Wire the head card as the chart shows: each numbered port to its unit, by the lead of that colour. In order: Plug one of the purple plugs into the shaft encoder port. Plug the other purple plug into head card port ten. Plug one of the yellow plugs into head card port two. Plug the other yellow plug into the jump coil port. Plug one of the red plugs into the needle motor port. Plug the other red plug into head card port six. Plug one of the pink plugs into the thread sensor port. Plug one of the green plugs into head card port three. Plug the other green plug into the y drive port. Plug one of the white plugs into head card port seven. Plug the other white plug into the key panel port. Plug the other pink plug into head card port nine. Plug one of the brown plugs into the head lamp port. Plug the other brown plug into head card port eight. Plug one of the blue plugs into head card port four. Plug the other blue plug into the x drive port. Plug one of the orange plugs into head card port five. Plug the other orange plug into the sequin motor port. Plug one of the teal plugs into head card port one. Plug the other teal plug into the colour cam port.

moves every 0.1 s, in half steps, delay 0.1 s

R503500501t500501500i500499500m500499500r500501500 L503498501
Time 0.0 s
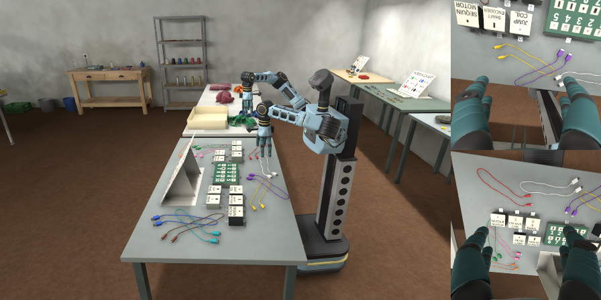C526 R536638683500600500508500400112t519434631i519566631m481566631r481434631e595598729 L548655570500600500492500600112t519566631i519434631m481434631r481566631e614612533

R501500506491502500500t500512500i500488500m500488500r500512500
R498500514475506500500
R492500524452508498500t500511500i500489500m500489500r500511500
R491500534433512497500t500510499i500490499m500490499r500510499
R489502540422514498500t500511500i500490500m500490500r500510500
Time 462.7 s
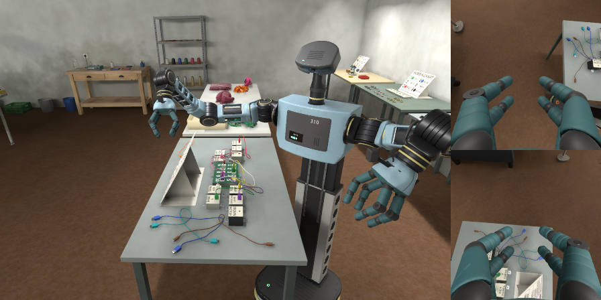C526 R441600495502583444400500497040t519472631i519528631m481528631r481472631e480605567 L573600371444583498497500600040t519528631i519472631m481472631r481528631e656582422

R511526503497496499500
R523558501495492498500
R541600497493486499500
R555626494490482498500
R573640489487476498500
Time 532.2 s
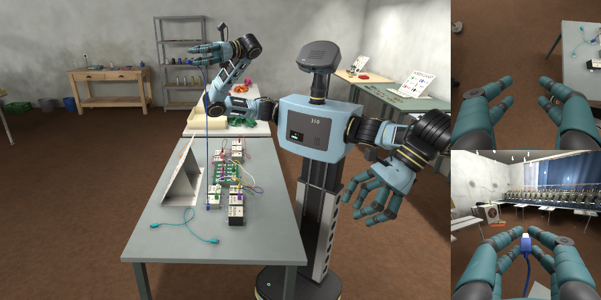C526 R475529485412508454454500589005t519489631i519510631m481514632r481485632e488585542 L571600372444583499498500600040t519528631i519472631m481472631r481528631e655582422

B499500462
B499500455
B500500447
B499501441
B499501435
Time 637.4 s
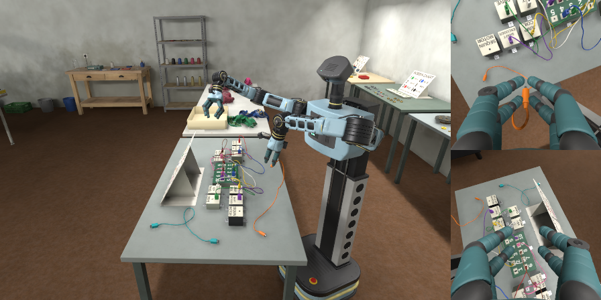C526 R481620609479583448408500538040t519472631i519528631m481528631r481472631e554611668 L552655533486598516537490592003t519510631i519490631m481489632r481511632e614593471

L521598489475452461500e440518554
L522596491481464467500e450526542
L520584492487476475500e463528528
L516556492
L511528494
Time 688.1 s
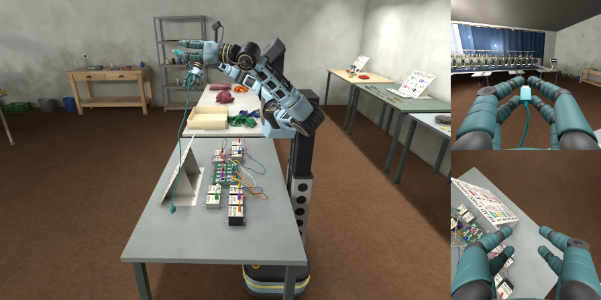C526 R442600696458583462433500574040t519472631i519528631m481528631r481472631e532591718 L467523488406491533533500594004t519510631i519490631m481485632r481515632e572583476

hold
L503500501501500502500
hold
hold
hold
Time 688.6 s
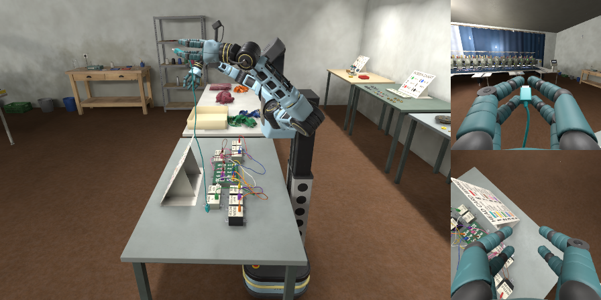C526 R442600696458583462433500574040t519472631i519528631m481528631r481472631e532591718 L467523487406490533533500594004t519510631i519490631m481485632r481515632e572583476

hold
hold
hold
hold
hold
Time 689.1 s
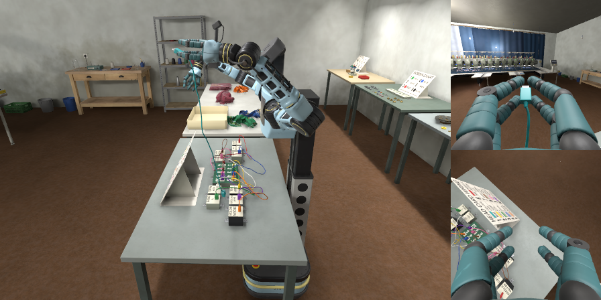C526 R442600696458583462433500574040t519472631i519528631m481528631r481472631e532591718 L467523487406489533533500594004t519510631i519490631m481485632r481515632e572583476

hold
hold
hold
hold
hold
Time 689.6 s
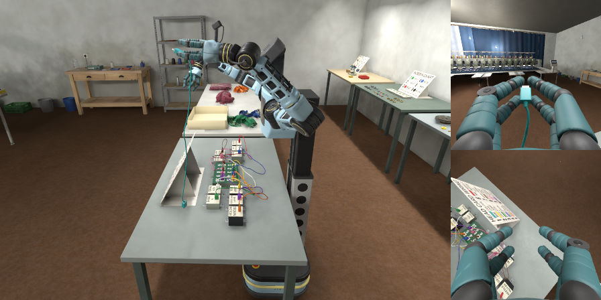C526 R442600696458583462433500574040t519472631i519528631m481528631r481472631e532591718 L467523487406489533533500594004t519510631i519490631m481485632r481515632e572583476

hold
hold
hold
hold
hold
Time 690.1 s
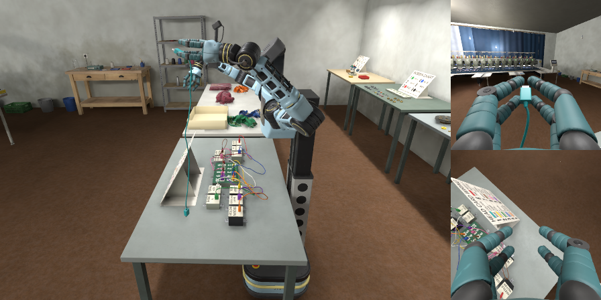C526 R442600696458583462433500574040t519472631i519528631m481528631r481472631e532591718 L467523487406489533533500594004t519510631i519490631m481485632r481515632e572583476

hold
hold
hold
hold
hold
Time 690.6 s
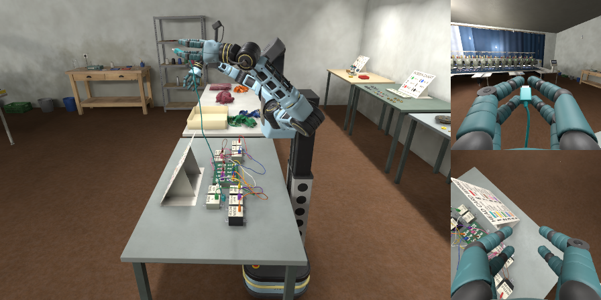C526 R442600696458583462433500574040t519472631i519528631m481528631r481472631e532591718 L467523487406489533533500594004t519510631i519490631m481485632r481515632e572583476

hold
hold
hold
hold
hold
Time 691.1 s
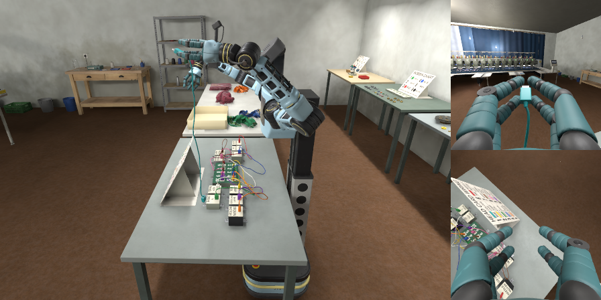C526 R442600696458583462433500574040t519472631i519528631m481528631r481472631e532591718 L467523487406489533533500594004t519510631i519490631m481485632r481515632e572583476

hold
hold
hold
hold
hold
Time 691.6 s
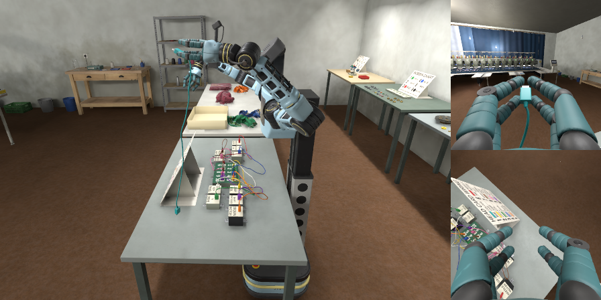C526 R442600696458583462433500574040t519472631i519528631m481528631r481472631e532591718 L467523487406489533533500594004t519510631i519490631m481485632r481515632e572583476

hold
hold
hold
hold
hold
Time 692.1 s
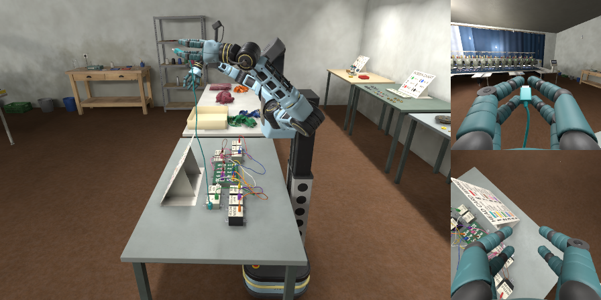C526 R442600696458583462433500574040t519472631i519528631m481528631r481472631e532591718 L467523487406489533533500594004t519510631i519490631m481485632r481515632e572583476

hold
hold
hold
hold
hold
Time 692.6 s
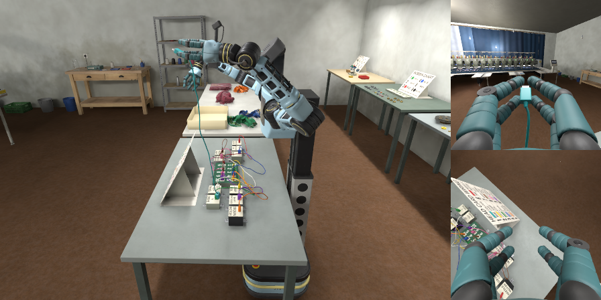C526 R442600696458583462433500574040t519472631i519528631m481528631r481472631e532591718 L467523487406489533533500594004t519510631i519490631m481485632r481515632e572583476

hold
hold
hold
hold
hold
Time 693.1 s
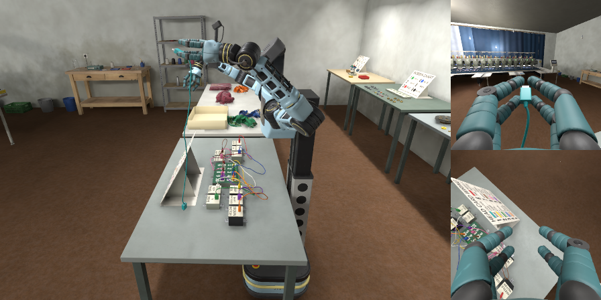C526 R442600696458583462433500574040t519472631i519528631m481528631r481472631e532591718 L467523487406489533533500594004t519510631i519490631m481485632r481515632e572583476

hold
hold
hold
hold
hold
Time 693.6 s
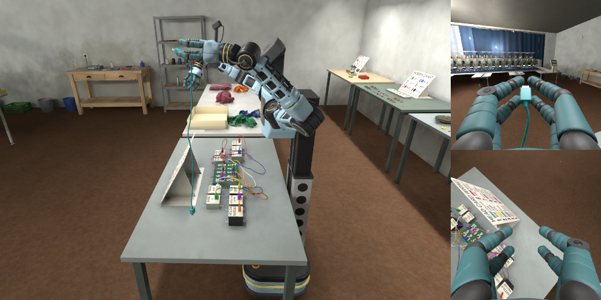C526 R442600696458583462433500574040t519472631i519528631m481528631r481472631e532591718 L467523487406489533533500594004t519510631i519490631m481485632r481515632e572583476

hold
hold
hold
hold
hold
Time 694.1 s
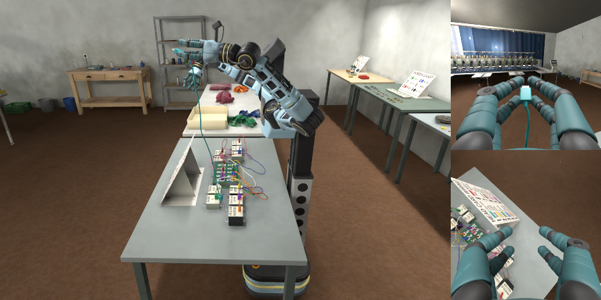C526 R442600696458583462433500574040t519472631i519528631m481528631r481472631e532591718 L467523487406489533533500594004t519510631i519490631m481485632r481515632e572583476

B498497500
B493491500
B487482500
B480473500
B474465499
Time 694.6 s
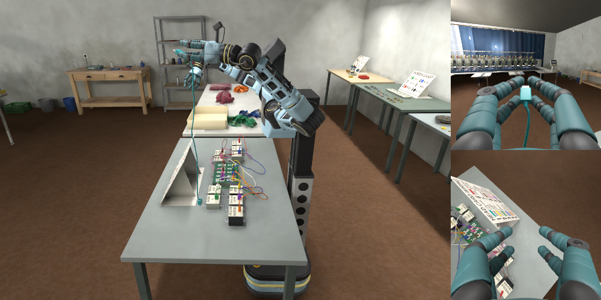C526 R444600698459583462433500574040t519472631i519528631m481528631r481472631e535591722 L468523489406490533533499594004t519510631i519490631m481485632r481515632e575583479

B469459499
R505500506 B465453499
B462448500
B459445499
B458444499
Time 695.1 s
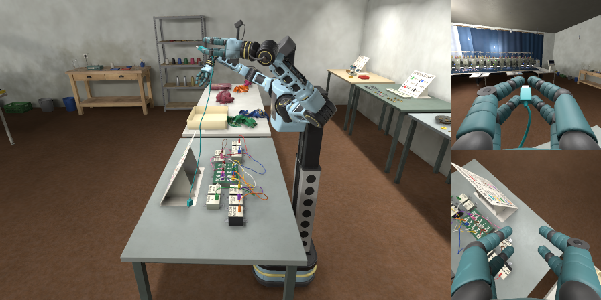C526 R462600721458583462433500574040t519472631i519528631m481528631r481472631e552591743 L486523512406489533533500594004t519510631i519490631m481485632r481515632e592583500

B457443499
B458444499
B460446499
B463450499
B467455500
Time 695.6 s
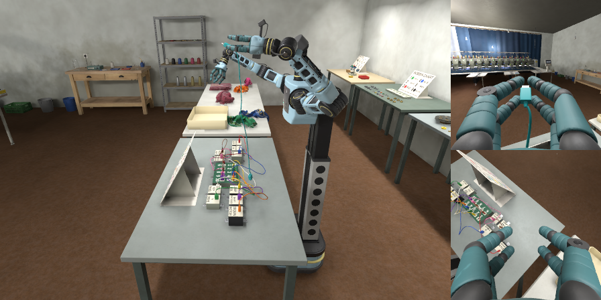C526 R486600750458582462433500575040t519472631i519528631m481528631r481472631e576591771 L510522541406489533533500594004t519510631i519490631m481485632r481515632e614583528

B472462500
B477469500
B483477499
B489486500
hold
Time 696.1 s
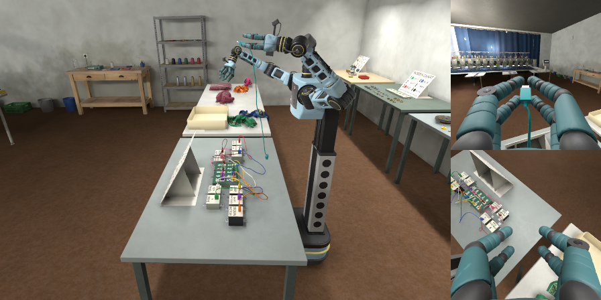C526 R501600768458582462433500575040t519472631i519528631m481528631r481472631e590591788 L524522559406489533533500594004t519510631i519490631m481485632r481515632e628583545

hold
hold
hold
hold
hold
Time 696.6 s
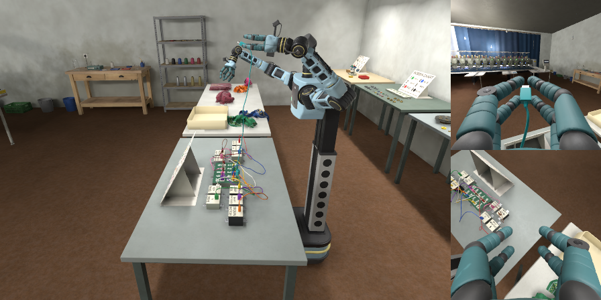C526 R501600767458583462433500575040t519472631i519528631m481528631r481472631e592591789 L524523558406490533533499594004t519510631i519490631m481485632r481515632e630583547

hold
hold
hold
hold
hold
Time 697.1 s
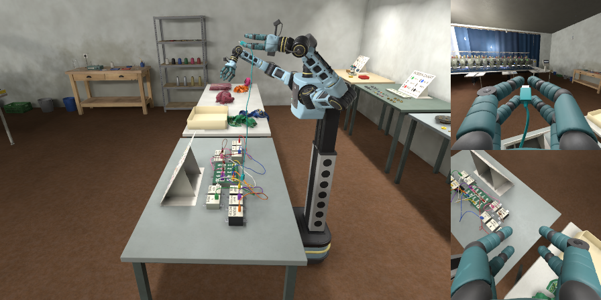C526 R502600768458583462433500575040t519472631i519528631m481528631r481472631e592591790 L525523559406489533533500594004t519510631i519490631m481485632r481515632e630583547

hold
hold
hold
L511498526499506503500
L521496552497512504500
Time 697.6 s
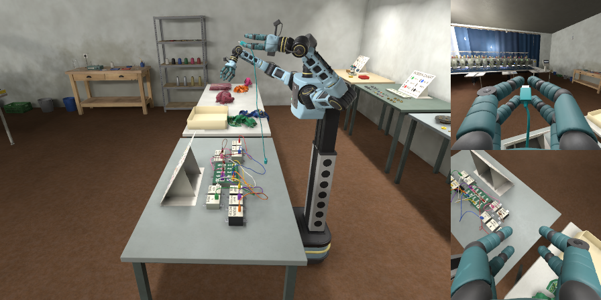C526 R502600768458583462433500575040t519472631i519528631m481528631r481472631e592591790 L525522559406489533533500594004t519510631i519490631m481485632r481515632e630583547

L529496586497524508500
L534496609498532510500
L534498622501540511500
L534500629503544510500e452536487
L532500630503548510500e442536488
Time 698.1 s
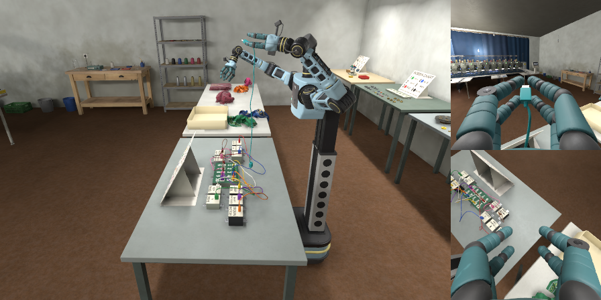C526 R502600768458583462433500575040t519472631i519528631m481528631r481472631e592591790 L530522576413485547547502588004t519510631i519490631m481485632r481515632e629587546

L532502630502550508500e434532490
L532502630504552507500
L532500630503552505500
L533498632502552504500
L530498631501552502500
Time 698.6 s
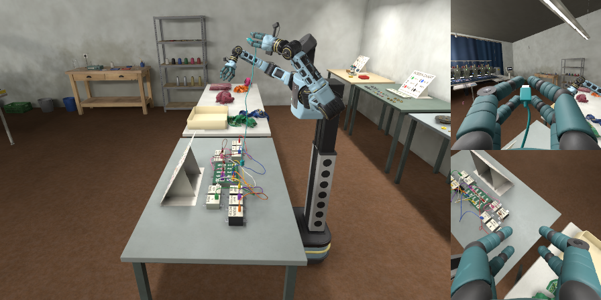C526 R501600768458583462433500575040t519472631i519528631m481528631r481472631e592591790 L536522602434480573574504568004t519510631i519490631m481485632r481515632e616593544

L528498632499550498500
L528498632496546497500
L529498634495544498500
L532498634494542497500
L535498635491538496500
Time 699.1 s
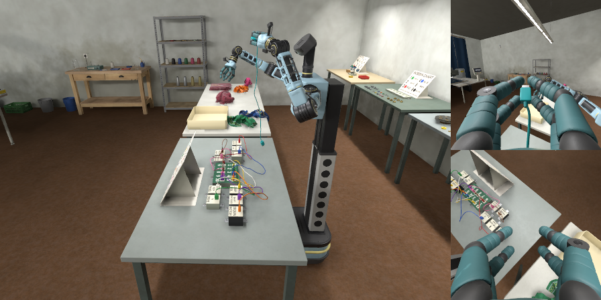C526 R501600768458583462433500575040t519472631i519528631m481528631r481472631e592591790 L541522630462481591592503539004t519510631i519490631m481485632r481515632e589597549

L535496635491536496500
L532496634490532494500
L529498634488530495500
L531498633488526495500e437450578
L532498634487522496500
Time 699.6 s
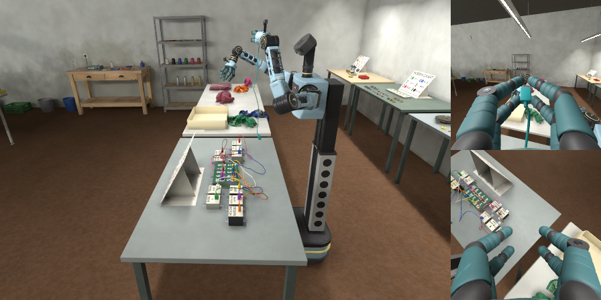C526 R501600768458583462433500575040t519472631i519528631m481528631r481472631e592591790 L548522658485489598599502515004t519510631i519490631m481485632r481515632e570591564

L534498634487518498500
L534498634487516498500
L534498634488512499500
L534498634488510499500
L534498634488506502500
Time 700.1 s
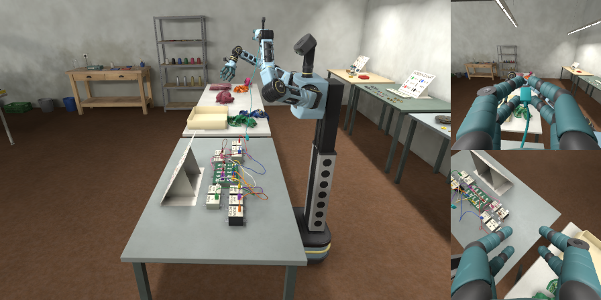C526 R502600768458583462433500575040t519472631i519528631m481528631r481472631e592591790 L554522686499499600600500501004t519510631i519490631m481485632r481515632e560580581

L533498632488504502500e495440598
L535498631489504501500e502442598
L533498627492502502500
L531498610496502500500
L523500587500502500500
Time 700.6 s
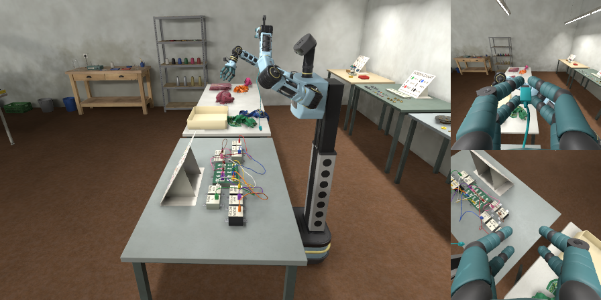C526 R502600769458583462433500575040t519472631i519528631m481528631r481472631e592591790 L561522714504509600600501496004t519510631i519490631m481485632r481515632e558568602

L513500552
hold
L501498502502500499500
hold
hold
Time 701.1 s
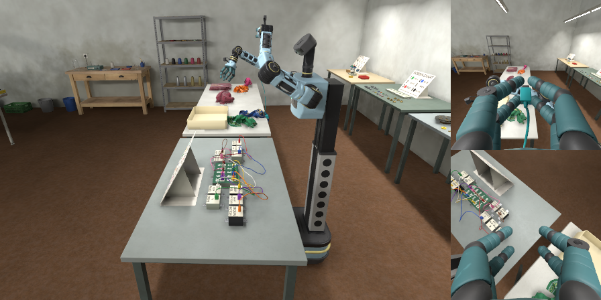C526 R501600769458583462433500575040t519472631i519528631m481528631r481472631e592591790 L563522726505509599600501495004t519510631i519490631m481485632r481515632e559565611

hold
hold
hold
L503498494
hold
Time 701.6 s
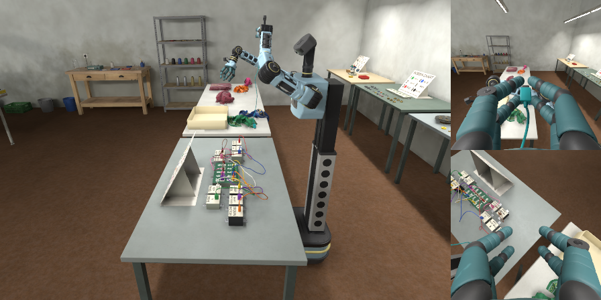C526 R502600769458582462433500575040t519472631i519528631m481528631r481472631e592591790 L563522726505509599600500495004t519510631i519490631m481485632r481515632e559565612

hold
L504498495
hold
hold
hold
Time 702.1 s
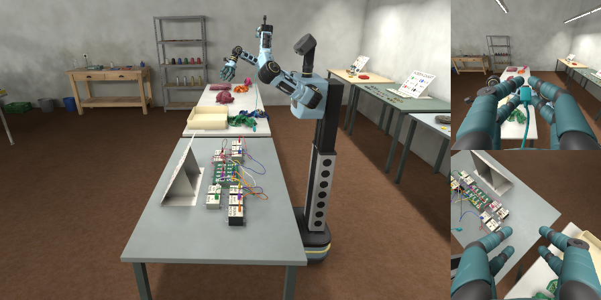C526 R501600769458583462433500575040t519472631i519528631m481528631r481472631e592591790 L563522726505509599600500495004t519510631i519490631m481485632r481515632e559565611

hold
hold
hold
hold
hold
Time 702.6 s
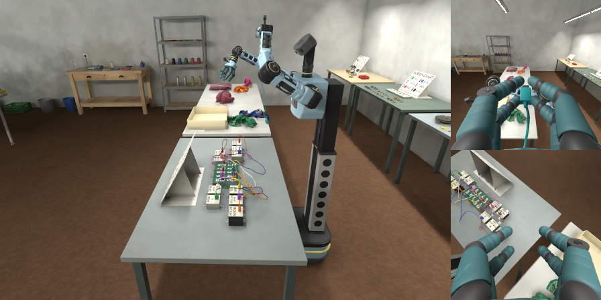C526 R501600769458583462433500575040t519472631i519528631m481528631r481472631e592591790 L563522726505509599600500495004t519510631i519490631m481485632r481515632e559565611

hold
hold
hold
hold
hold
